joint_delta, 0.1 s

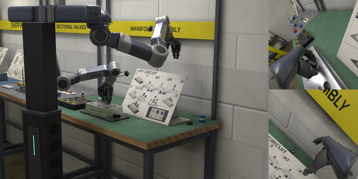R joints 49 73 -53 82 49 -87 21, 604 -330 352, 0 0 -100, 100 -9 0, 96, tips 15 -12 123, 24 105 124, 6 106 125, -10 40 66, -21 39 60. L joints -38 28 -15 73 -28 -115 108, 419 -1 86, 0 -1 -100, -40 -92 1, 30, tips 15 -23 125, 24 -67 125, 6 -69 126, -10 -40 66, -21 -39 59. Torso joints 776. Base. Camera -1381 -1355 571, 83 53 -18, 54 -84 0

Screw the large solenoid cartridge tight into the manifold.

R499500500498500501500500t500500500i500500500m500500500r500500500l500500500 L476505534488483497502484t501494498i500502500m500504498r500500499l500500500 B500500500
